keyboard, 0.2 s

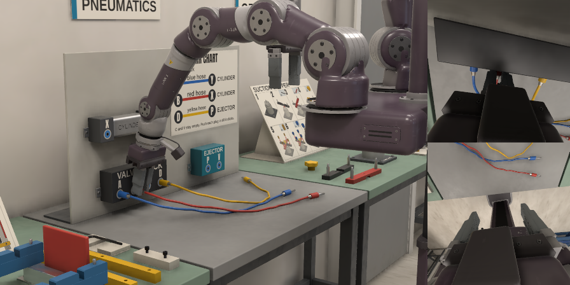R 176 142 1594, 0 100 0, 54 0 84, 94. L -191 422 1629, -20 97 16, 60 -1 80, 14. Base. Camera 488, 0 18 98, 100 0 0

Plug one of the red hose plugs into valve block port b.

R> d5 f1 w10 e4 x40 L> a1 r1 w1 z25
